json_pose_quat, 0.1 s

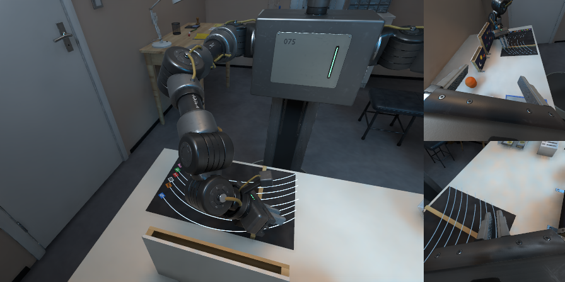R 590 -13 55, -39 65 -65, 78 61 14, 12. L 541 363 231, 31 -86 -40, -90 -12 -43, 110. Base. Camera 921 -41 529, -73 -28 -62, -33 94 -4
{"right": {"position": [0.590, -0.013, 0.055], "rotation": [0.345, -0.373, -0.828, -0.238], "gripper": 0.012}, "left": {"position": [0.541, 0.363, 0.231], "rotation": [0.198, 0.550, -0.633, 0.508], "gripper": 0.110}, "base": [0.000, 0.000, 0.000]}

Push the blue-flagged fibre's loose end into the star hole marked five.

{"right": {"position": [0.582, -0.003, 0.038], "rotation": [0.344, -0.374, -0.827, -0.238]}}
